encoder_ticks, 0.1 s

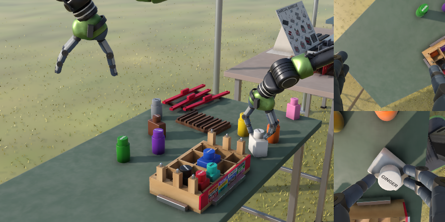R joints -10 -36 102 -38 -38 -120, 255 -235 861, 0 0 -100, -90 44 0, 44, tips 0 -31 145, 12 30 147, -12 30 146. L joints -8 61 29 20 -115 32, 736 88 1164, 17 -2 -99, -92 -36 -15, 126, tips 0 75 145, 12 -74 147, -12 -74 147. Torso joints 841. Base. Camera 310 1200 1529, 17 -91 -39, -98 -18 -1
1940,1642,3209,1616,1614,686,44,0,-31,145,12,30,147,-12,30,146,1951,2740,2380,2278,741,2413,126,0,75,145,12,-74,147,-12,-74,147,841,0,0,2048

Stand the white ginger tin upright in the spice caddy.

1940,1642,3209,1616,1613,685,39,0,-27,145,12,25,147,-12,26,146,1951,2741,2378,2278,742,2413,126,0,75,145,12,-74,147,-12,-74,147,841,0,0,2048
